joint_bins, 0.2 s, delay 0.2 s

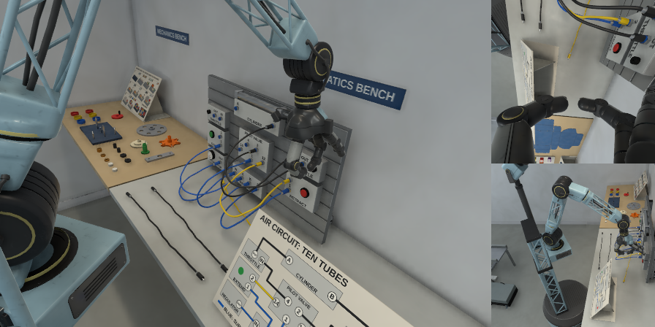R joints 50 19 10 110 -13 46 -7, 506 -428 372, 1 -14 -99, 91 -42 7, 15, tips 0 -20 157, 30 125 157, 0 18 160, -30 125 157. Torso joints 603. Base. Camera -202 -471 769, 84 25 -49, 31 -95 5

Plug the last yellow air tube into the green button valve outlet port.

130 142 128 130 127 115 143 25 128 128 128 128 128 128 128 128 128 128 128 128 128 128 128 128
